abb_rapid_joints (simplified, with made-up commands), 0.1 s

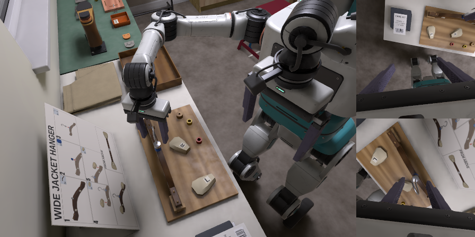R joints 98 39 -87 85 -85 98 -165, 521 -216 169, 0 0 -100, 53 -85 0, 65. L joints 135 25 -96 93 132 -101 70, 373 85 359, 0 0 -100, 0 -100 0, 128. Torso joints 312. Base. Camera 698 237 820, -33 -54 -77, -79 61 -9
T_ROB_R: MoveAbsJ [97.7,38.5,-86.8,84.8,-84.8,98.2,-165.0], v10, fine, tool0;
T_ROB_R: g_MoveTo 64.5;
T_ROB_L: MoveAbsJ [135.0,24.9,-96.5,92.8,131.5,-100.6,69.5], v10, fine, tool0;
T_ROB_L: g_MoveTo 128.0;
Set_torso [311.9];
Set_base [0.0,0.0,0.0];

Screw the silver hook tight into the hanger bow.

T_ROB_R: MoveAbsJ [97.7,38.5,-86.9,84.8,-84.8,98.2,-164.4], v10, fine, tool0;
Set_base [-0.1,0.0,0.0];
